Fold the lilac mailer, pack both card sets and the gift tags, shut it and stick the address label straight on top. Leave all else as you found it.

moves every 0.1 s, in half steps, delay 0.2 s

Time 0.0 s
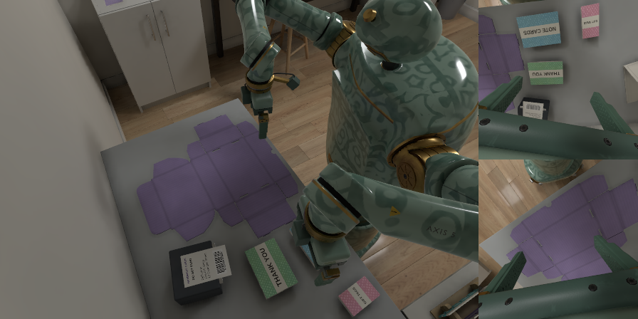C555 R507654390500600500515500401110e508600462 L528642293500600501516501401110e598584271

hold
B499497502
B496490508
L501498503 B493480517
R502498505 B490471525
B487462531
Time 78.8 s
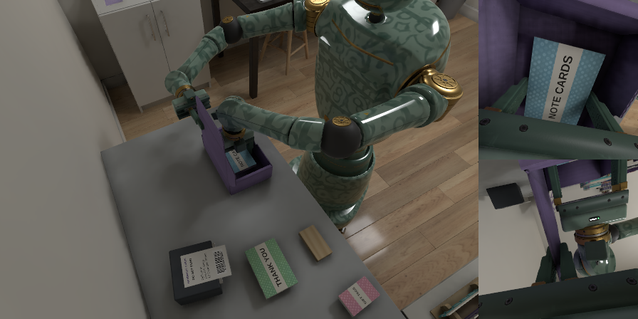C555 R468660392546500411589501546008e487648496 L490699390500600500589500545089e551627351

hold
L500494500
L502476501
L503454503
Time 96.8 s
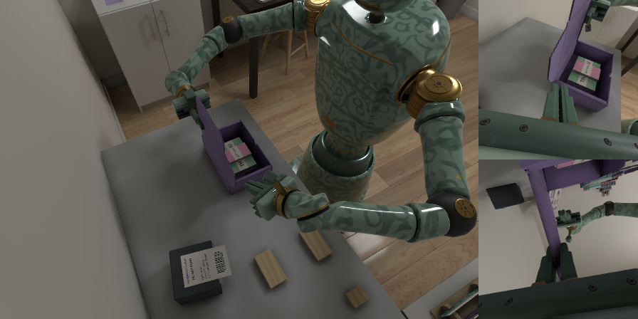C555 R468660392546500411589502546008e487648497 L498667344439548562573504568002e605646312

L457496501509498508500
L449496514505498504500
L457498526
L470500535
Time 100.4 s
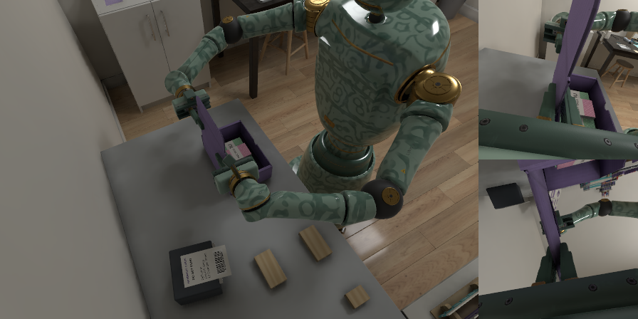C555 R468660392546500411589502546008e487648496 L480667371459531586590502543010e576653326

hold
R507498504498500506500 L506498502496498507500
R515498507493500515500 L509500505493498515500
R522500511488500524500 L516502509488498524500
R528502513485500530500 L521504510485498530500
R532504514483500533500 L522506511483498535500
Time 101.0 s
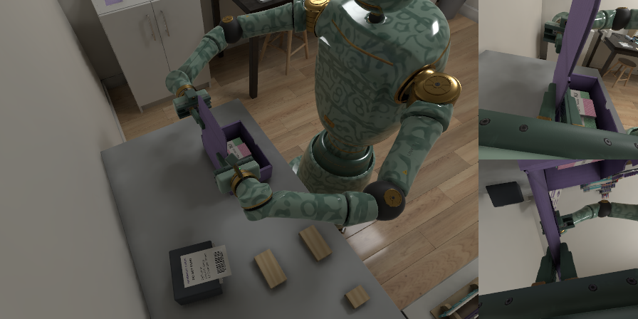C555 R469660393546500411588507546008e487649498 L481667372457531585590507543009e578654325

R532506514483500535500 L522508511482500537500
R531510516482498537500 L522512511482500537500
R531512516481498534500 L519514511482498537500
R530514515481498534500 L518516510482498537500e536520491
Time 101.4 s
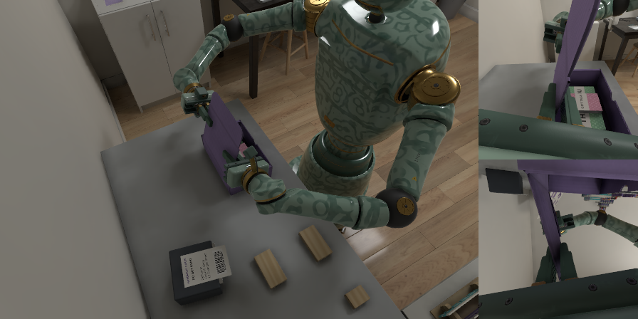C555 R474661395546501411585529544008e488651505 L485668374451530582586529541009e586658322

R531514513480498536500 L519516508482498537500
R529518512480498536500 L518518507482498537500
R528520513481498534500 L515520507483498535500
R527520512483498533500 L515522507483498535500
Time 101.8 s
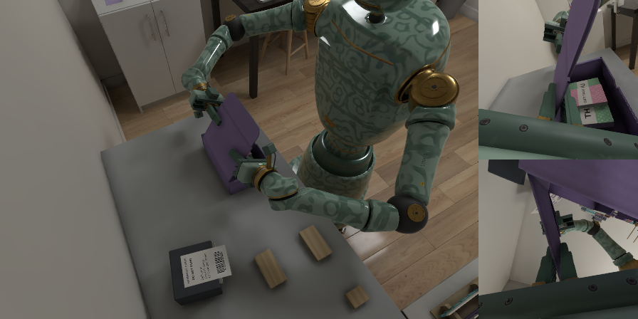C555 R480664398545502411574556539008e490655510 L489670376444526578575555536009e593662320

R523520509481498531500 L513520506484498534500
R519516508485498524500 L509516505487498528500
R513510506489498517500 L503512503490498518510
L500508500495496509507
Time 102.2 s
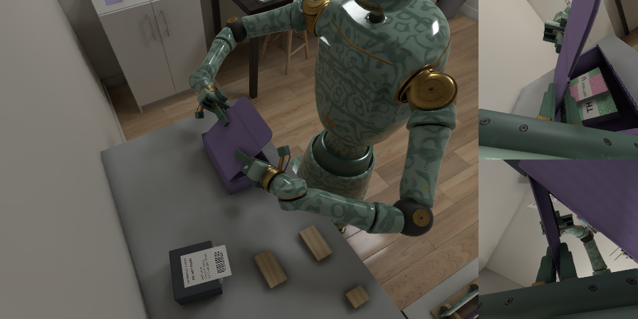C555 R485669400544503410555579529008e492659514 L493674377437519576556578527009e599668321

R504500501
R502500501500498500500
L504498498
L513496485
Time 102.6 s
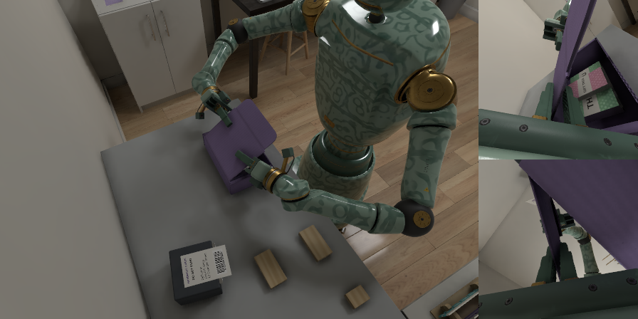C555 R486671401544502410548584526008e493661515 L493676378435517574549584524017e601670321

R502500501 L523494467
L534492448
L542492438
L536488449500500497500
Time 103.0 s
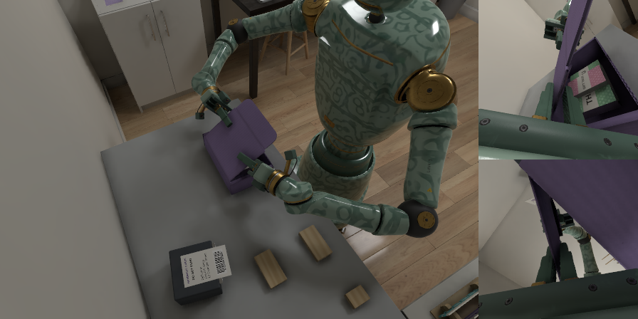C555 R486671401545502411548584526008e493661515 L496676374435517574549584524017e603670320

L523488467500498494496
L506482487497496485500
L498474499498492475496
L493464505496488462500
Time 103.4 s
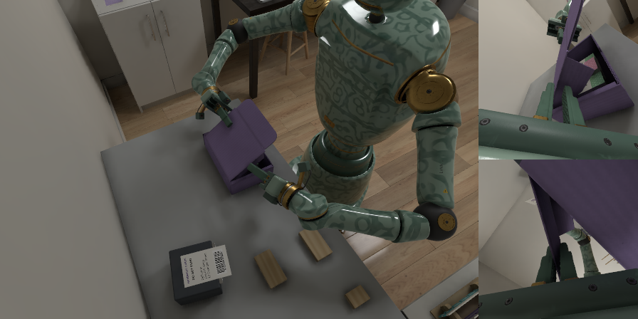C555 R487671401545502411548584526008e493661515 L502674364435518574550583524015e611667317

L494456508496486455494
L492454506495484454500
L495460509494484455500
L499468520495486459500
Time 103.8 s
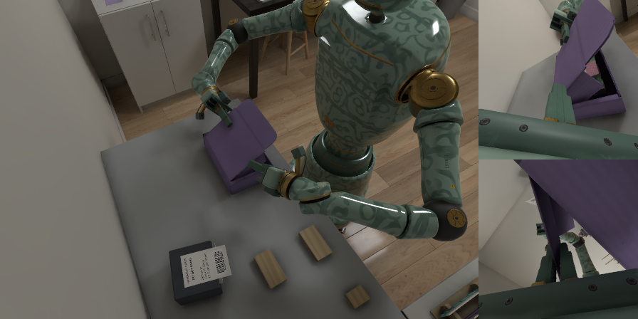C555 R486671401545502411548583526008e493661515 L501667364436537568568569526000e608655314

L504474535497486461500
L513480556497486458500
L517482570494486455500
L519486577494484455500
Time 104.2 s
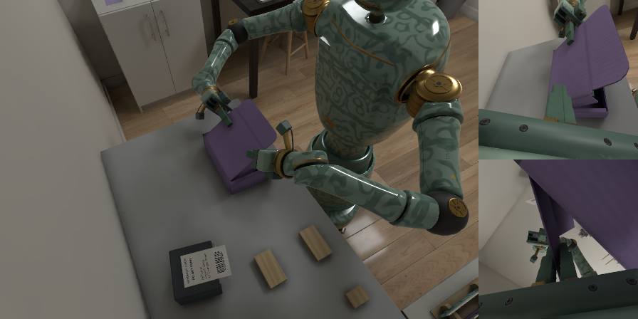C555 R486671401545502411548583526008e493661515 L501661368444557560582547532000e600643313

L519486577494484455500
L516490564496488462500e443452527
L516496553498492472500
L514512546499494483500
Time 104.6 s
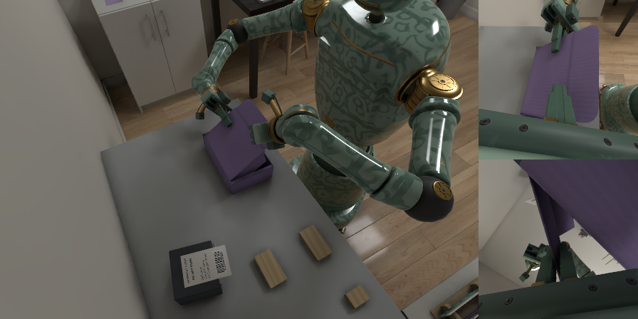C555 R486671401545502411548583526008e493661515 L504658383459576551589521540000e587633317

L515526544
L514536533497500503500
L513542524494500510500
L507548514490500518500
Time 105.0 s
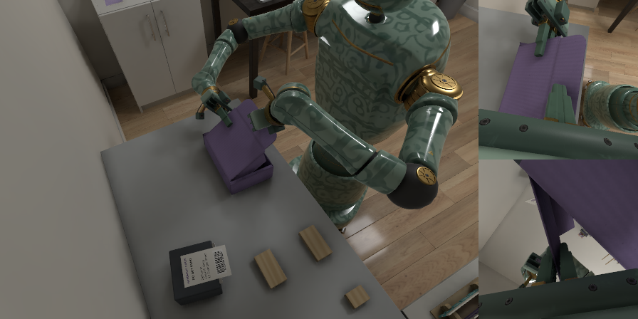C555 R486671401545502411548583526008e493661515 L507660393468582548589509544000e580629321

L500548506489502522500
L492546501491502523500
L484546494490502521500
L475544489491500516500
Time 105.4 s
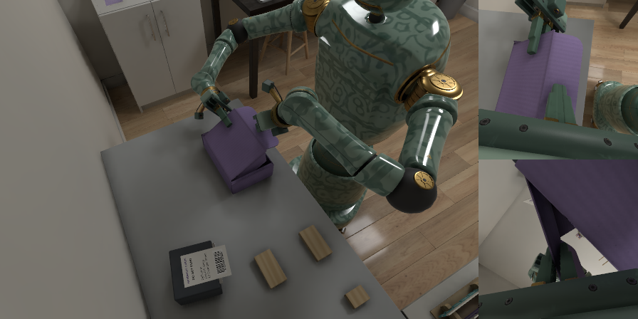C555 R486672402545504411546585527008e493661515 L508667396458580543587523543000e582633319

L469540487492500512500
L478526492
hold
R508498499497496503500 L498508499501500498500
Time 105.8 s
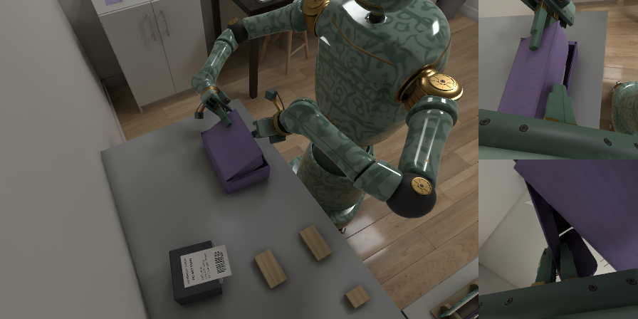C555 R486672402544504410546585526008e493661515 L505673394449577539584535541000e583637319

R512504502494496508500 L500512500503500497500
R513510503491498513500 L503518500504500493500
R515516505489498519500 L504522501505500491500
R515518505489496522500 L504522501505500491500
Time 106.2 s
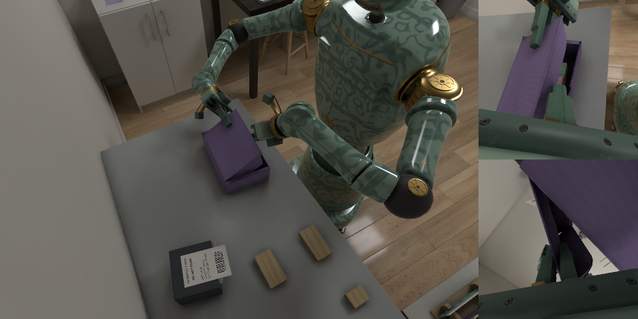C555 R486672401544503410546585526008e493661515 L503676394449577539584536541000e582638319

R513518503487496521500 L503520503505500491500
R513516503490496518500 L502516501504500493500
R512512502492498512500 L500510500502500494500
L498504499
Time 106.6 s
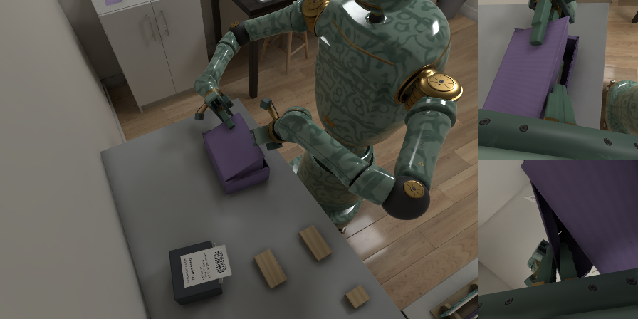C555 R488676402544503410532593518008e495664516 L505681394455579542586528542000e582640320

hold
hold
hold
L506480502
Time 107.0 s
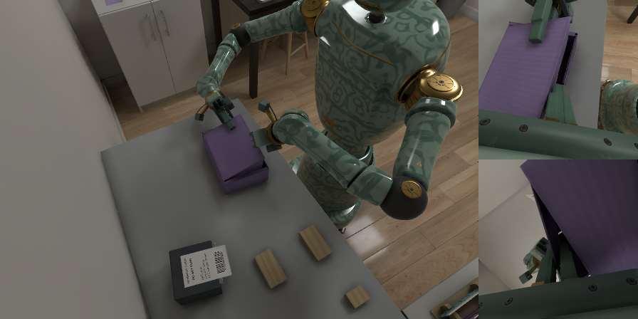C555 R488677402543502410528595515008e496666517 L505683394457580542587524543000e581641320

L516464506
L519456506502502501500
L513456500503504497500
L501462493506506490500
L489464488507508485500
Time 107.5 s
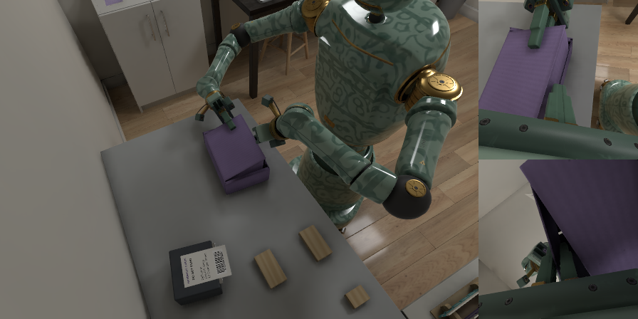C555 R489677402544502410528595515008e496666516 L508678395457580543587524542000e582638319

L483470486507508485500
L479476485506508487500
L467494483505506491500
L456508481502504494500
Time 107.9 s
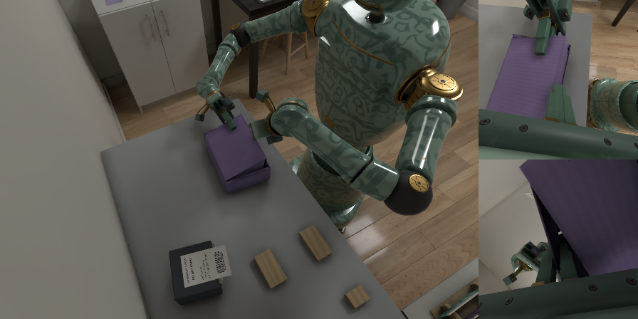C555 R489677402544502410527595515007e496666516 L507671394466581547591515539000e580635320

L452520480
R503500500502498501510 L456524481
R503500500502498501508 L468528486
R500500503 L481528492
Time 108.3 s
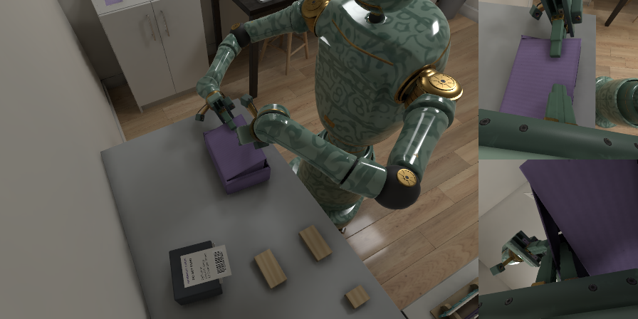C555 R489677402544502410527595515007e496666516 L499671390473582551593508536000e575635324

R492500519 L493518496
R482498540
R467496566
R456496586
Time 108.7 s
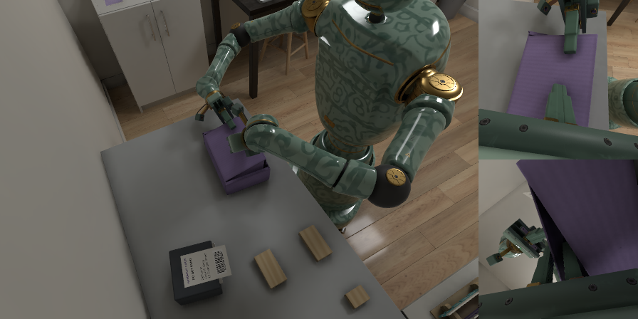C555 R488677404545503411527595516016e496665517 L493676388473582551593508536000e573637325

R456496586
R465498572501500498500 L503504500
R478498547504502495500 L504516501
R488498527508504494500 L506528502
